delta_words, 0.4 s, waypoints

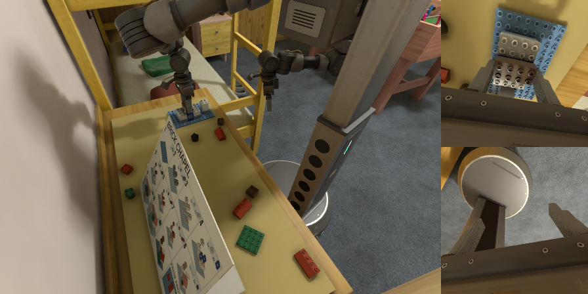R 234 644 930, 18 98 0, 14 -3 99, 110. L -156 588 822, 0 100 0, -44 0 90, 62. Base. Camera 665, -1 72 69, 100 1 0

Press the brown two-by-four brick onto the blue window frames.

R right 0 L down 7 close 10 B500500500
